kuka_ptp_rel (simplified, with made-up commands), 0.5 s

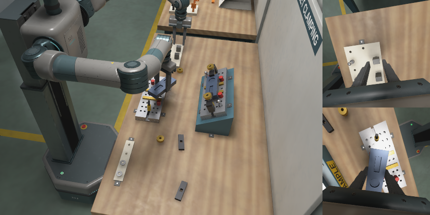R joints 99 16 -103 104 -84 78 27, 543 6 949, 0 0 -100, -86 51 1, 58. L joints 104 64 -113 103 -86 79 -53, 572 440 931, 0 0 -100, 100 0 0, 46. Torso joints 700. Base. Camera 720 -1077 1936, -11 68 -72, 98 17 1

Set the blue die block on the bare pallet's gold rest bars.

R: PTP_REL {A1 -0.26, A2 0.65, A3 0.41, A4 4.61, A5 -1.10, A6 0.22, A7 -16.95}
R: GRIP(47.9)
L: PTP_REL {A1 0.04, A2 -0.01, A3 0.02, A4 -0.02, A5 0.04, A6 0.06, A7 -0.02}
